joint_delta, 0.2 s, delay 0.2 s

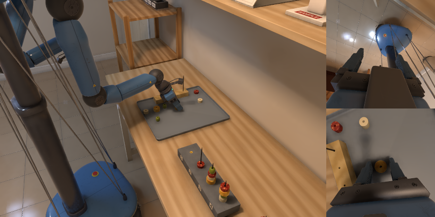R joints -2 -2 93 -14 -64 -151, 522 -248 29, 46 -20 -87, -41 -91 0, 48. L joints 4 -43 144 0 -102 -4, 180 222 132, 0 0 -100, 0 -100 0, 94. Torso joints 816. Base. Camera -166 -1077 816, 46 65 -60, 80 -60 -4

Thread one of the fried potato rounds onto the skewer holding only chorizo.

R500501498500501500481
